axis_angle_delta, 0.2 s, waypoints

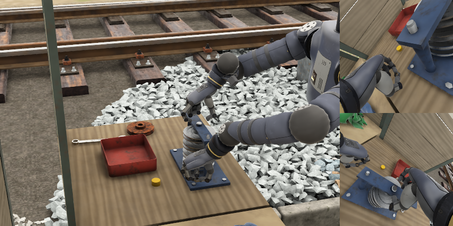R 514 -14 179, -1 3 -100, 98 18 0, 32, tips 15 15 108, 16 78 108, 6 44 68, -10 41 59, -21 39 54. L 542 167 56, 0 0 -100, -94 33 0, 5, tips 18 -32 107, 19 -60 108, 6 -45 63, -10 -43 56, -22 -42 51. Base. Camera 715 1505 929, -6 -90 -42, -100 7 -1

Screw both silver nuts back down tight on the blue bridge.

right position: 0.8 -8.4 1.3; rotation: -0.45 0.89 0.03 0.1; gripper: 3.1; thumb: 0.1 0.1 -0.1; index: 0.0 0.0 0.0; middle: 0.0 -0.1 0.6; ring: 0.0 -0.1 0.6; little: 0.0 0.1 0.5
left position: -1.6 -2.5 8.3; rotation: -0.02 -0.02 1.00 9.8; gripper: 0.0; thumb: -0.1 -0.7 -0.3; index: 0.1 0.9 -0.5; middle: 0.0 0.0 0.0; ring: 0.0 0.0 0.0; little: 0.0 0.0 0.0
base: 0.0 0.0 0.0
